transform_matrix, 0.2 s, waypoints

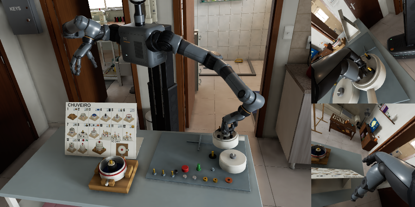R 505 25 1291, 0 0 -100, 100 0 0, 96, tips 17 -13 122, 29 106 123, 6 107 125, -18 107 121. L 138 685 939, 0 0 -100, -59 81 0, 0, tips 15 -41 123, 24 -56 124, 6 -56 125, -13 -41 58. Camera 1138 1142 1717, -63 -61 -48, -66 74 -8
right matrix: 0.000 1.000 -0.001 0.505 1.000 0.000 -0.002 0.025 -0.002 -0.001 -1.000 1.291; gripper: 0.096; thumb: 0.017 -0.013 0.122; index: 0.029 0.106 0.123; middle: 0.006 0.107 0.125; ring: -0.018 0.107 0.121
left matrix: -0.809 -0.588 0.000 0.138 -0.588 0.809 0.003 0.685 -0.002 0.002 -1.000 0.939; gripper: 0.000; thumb: 0.015 -0.041 0.123; index: 0.024 -0.056 0.124; middle: 0.006 -0.056 0.125; ring: -0.013 -0.041 0.058

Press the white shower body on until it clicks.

right matrix: -0.001 1.000 0.000 0.505 1.000 0.001 -0.001 0.024 -0.001 0.000 -1.000 1.291
left matrix: -0.809 -0.588 0.000 0.175 -0.588 0.809 0.004 0.663 -0.002 0.003 -1.000 0.960; thumb: 0.024 -0.083 0.095; index: 0.023 -0.033 0.112; middle: 0.006 -0.032 0.110; ring: -0.013 -0.041 0.057
